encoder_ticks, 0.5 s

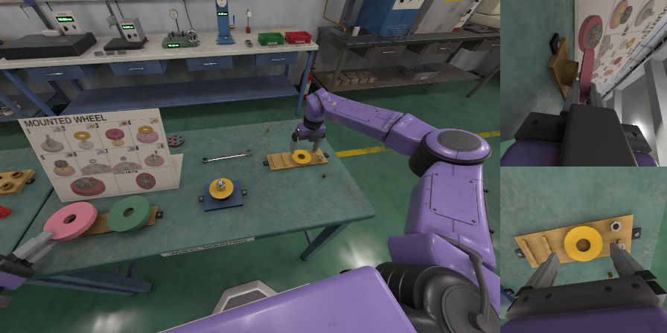R joints 104 54 67 78 71 97 -4, 578 -371 69, 0 -1 -100, -7 -100 1, 94. L joints 146 62 -40 90 97 -98 -35, 428 509 61, 78 -62 -10, 8 -6 99, 19. Torso joints 734. Base. Head -14 50. Camera 125 -18 585, 62 -16 -77, -25 -97 0
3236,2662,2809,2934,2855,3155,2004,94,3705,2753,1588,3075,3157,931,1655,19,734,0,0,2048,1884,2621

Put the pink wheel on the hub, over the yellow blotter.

3237,2663,2809,2937,2854,3155,2004,94,3768,2650,1631,3235,3198,963,1605,9,733,0,0,2048,1884,2621
